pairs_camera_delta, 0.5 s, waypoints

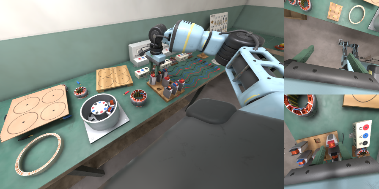R 72 -146 598, -1 67 75, -57 -62 55, 44. L -438 178 -119, 0 67 74, 81 -44 39, 110. Base. Head -36 48. Camera 464, 0 -67 -74

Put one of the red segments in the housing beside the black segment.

R: position x=+1 y=+14 z=+15 rotation rx=+0.0 ry=+0.4 rz=+0.3 grip=-37 | base forward=+0 left=+0 turn_left=+0.0
